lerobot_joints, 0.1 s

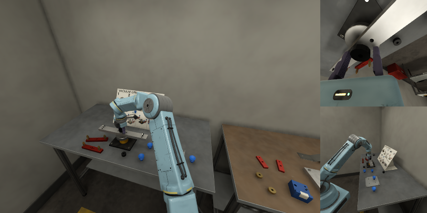R joints 28 47 38 79 -51 76 -102, 653 -69 115, -1 0 -100, -100 -7 1, 56. Torso joints 501. Base. Camera 11 129 664, 68 -54 -50, -62 -79 0
{"j1.pos": 27.7, "j2.pos": 47.1, "j3.pos": 38.0, "j4.pos": 78.6, "j5.pos": -51.3, "j6.pos": 76.5, "j7.pos": -101.5, "grip.pos": 77, "t1.pos": 501.3, "forward.pos": 0.0, "left.pos": 0.0, "turn_left.pos": 0.0}

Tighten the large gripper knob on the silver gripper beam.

{"j1.pos": 32.8, "j2.pos": 50.8, "j3.pos": 47.9, "j4.pos": 77.3, "j5.pos": -61.5, "j6.pos": 81.5, "j7.pos": -123.3, "grip.pos": 77, "t1.pos": 500.3, "forward.pos": 0.0, "left.pos": 0.0, "turn_left.pos": 0.0}
